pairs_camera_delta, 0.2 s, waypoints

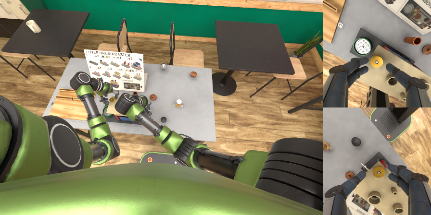R -111 28 824, 0 41 91, -68 67 -30, 50, tips 0 -34 145, 12 33 146, -12 33 146. L -321 -54 863, 0 41 91, 94 -31 14, 38, tips 0 28 145, 12 -27 146, -12 -27 146. Base. Camera 957, 0 -40 -91

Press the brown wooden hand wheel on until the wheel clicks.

R: position x=+85 y=-19 z=+6 grip=+20 thumb thumb_x=+0 thumb_y=-9 thumb_z=+0 index index_x=+0 index_y=+11 index_z=+0 middle middle_x=+0 middle_y=+10 middle_z=+0 | L: position x=+0 y=-6 z=-39 rotation rx=+0.3 ry=-6.0 rz=-13.7 grip=+1 thumb thumb_x=+0 thumb_y=+0 thumb_z=+0 index index_x=+0 index_y=-1 index_z=+1 middle middle_x=+0 middle_y=+0 middle_z=+0 | base forward=+0 left=-1 turn_left=+0.0
